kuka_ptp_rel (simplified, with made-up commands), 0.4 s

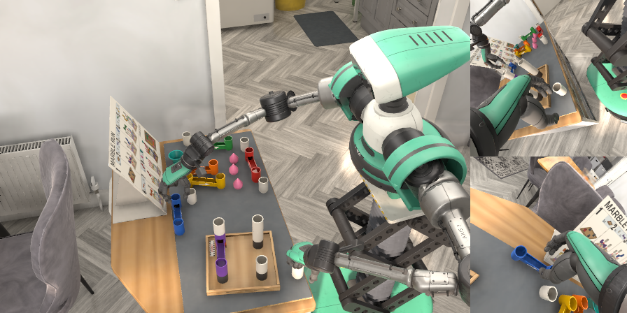R joints 69 30 -60 74 39 -66 40, 674 -157 846, -1 0 -100, 100 0 -1, 38, tips 15 20 124, 23 73 126, 6 73 125, -10 40 66, -22 39 60. L joints 66 89 -76 129 107 -49 -53, 344 219 849, 0 0 -100, -17 98 0, 46, tips 15 -16 124, 24 -77 125, 6 -78 125, -10 -41 66, -22 -39 59. Torso joints 225. Base. Camera 647 967 1942, -12 -76 -64, -98 19 -4

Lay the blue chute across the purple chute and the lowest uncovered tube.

R: PTP_REL {A1 -0.65, A2 -1.29, A3 -0.16, A4 -3.37, A5 -0.65, A6 2.32, A7 -0.65}
R: GRIP(38.1)
